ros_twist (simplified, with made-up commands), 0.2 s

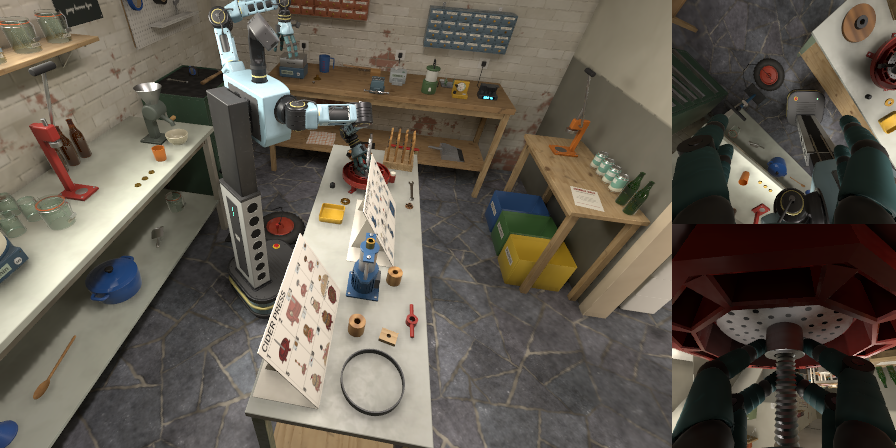R 469 -297 85, 7 -69 -72, 100 9 0, 32, tips 19 -23 131, 19 25 131, -19 7 126, -19 -6 126. L 368 259 534, 0 0 -100, 0 -100 0, 112, tips 19 66 131, 19 -66 131, -19 -66 131, -19 66 131. Base. Camera -692 -1284 1022, 52 54 -66, 75 -66 6

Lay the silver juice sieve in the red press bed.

right_twist: {linear: {x: 0.000, y: 0.000, z: 0.000}, angular: {x: 0.00, y: 0.00, z: 0.00}}
right_gripper: {position: 0.039}
right_thumb: {thumb_x: 0.000, thumb_y: -0.041, thumb_z: 0.006}
right_index: {index_x: 0.003, index_y: 0.057, index_z: 0.010}
right_middle: {middle_x: 0.000, middle_y: 0.025, middle_z: 0.003}
right_ring: {ring_x: 0.000, ring_y: -0.029, ring_z: 0.003}
left_twist: {linear: {x: 0.000, y: 0.002, z: 0.000}, angular: {x: 0.00, y: 0.00, z: 0.00}}
left_gripper: {position: 0.112}
left_thumb: {thumb_x: 0.000, thumb_y: 0.000, thumb_z: 0.000}
left_index: {index_x: 0.000, index_y: 0.000, index_z: 0.000}
left_middle: {middle_x: 0.000, middle_y: 0.000, middle_z: 0.000}
left_ring: {ring_x: 0.000, ring_y: 0.000, ring_z: 0.000}
cmd_vel: {linear: {x: 0.000, y: 0.000}, angular: {z: 0.00}}
